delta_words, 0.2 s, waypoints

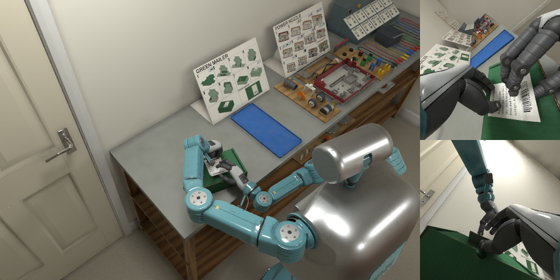R 47 1231 867, -70 45 55, -18 -86 48, 26, tips 15 26 124, 22 67 125, 4 67 125. L 21 1247 941, 1 100 1, -60 2 -80, 30, tips 16 -24 124, 21 -69 125, 4 -70 125. Base. Camera 1336, 0 76 64, 100 0 0

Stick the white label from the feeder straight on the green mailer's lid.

R right 2 near 3 tipaway 0 open 1t500500500i500500500m500500500 L left 2 down 10 near 2 tipnear 1 open 2t500501501i500498500m500499500 B500500500
